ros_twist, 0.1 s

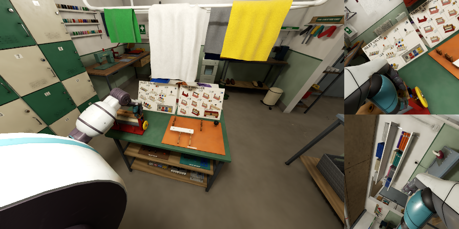R 396 -562 411, 91 39 15, 39 -92 3, 119, tips 21 -14 152, 30 130 154, 6 130 155. L 524 681 190, -2 1 -100, -90 -43 1, 18, tips 23 -40 153, 30 -78 154, 6 -78 154. Base. Head 37 39. Camera 133 53 750, 62 47 -63, 61 -79 0

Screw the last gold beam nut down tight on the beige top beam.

right_twist: {linear: {x: 0.000, y: 0.000, z: 0.000}, angular: {x: 0.00, y: 0.00, z: 0.00}}
right_gripper: {position: 0.119}
right_thumb: {thumb_x: 0.000, thumb_y: 0.000, thumb_z: 0.000}
right_index: {index_x: 0.000, index_y: 0.000, index_z: 0.000}
right_middle: {middle_x: 0.000, middle_y: 0.000, middle_z: 0.000}
left_twist: {linear: {x: -0.003, y: 0.000, z: 0.003}, angular: {x: -0.02, y: -0.02, z: -1.69}}
left_gripper: {position: 0.002}
left_thumb: {thumb_x: -0.007, thumb_y: 0.030, thumb_z: 0.015}
left_index: {index_x: 0.003, index_y: -0.018, index_z: 0.007}
left_middle: {middle_x: -0.004, middle_y: -0.010, middle_z: 0.004}
cmd_vel: {linear: {x: 0.000, y: 0.000}, angular: {z: 0.00}}
head: {pan: 0.00, tilt: 0.00}
